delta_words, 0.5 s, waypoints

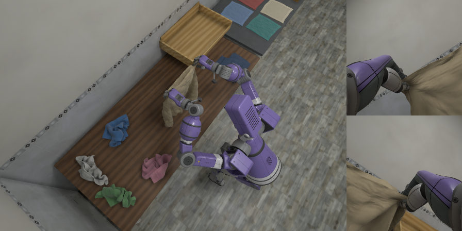R 163 1104 864, -54 74 41, -59 -68 44, 0, tips 13 35 124, 21 48 125, 5 48 125, -12 47 122. L -11 1104 635, -54 73 41, 59 68 -44, 0, tips 16 -38 125, 22 -50 126, 4 -49 126, -12 -47 122. Base. Camera 1583, 2 91 41, 100 -2 0

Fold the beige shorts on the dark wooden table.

R left 88 down 2 away 21 tipaway 3 cw 1 tipleft 4t506529487i498482491m500491495r500500500 L left 91 down 2 away 22 tipaway 3 tipleft 4t503465482i497521490m502511493r500499500 B500500500
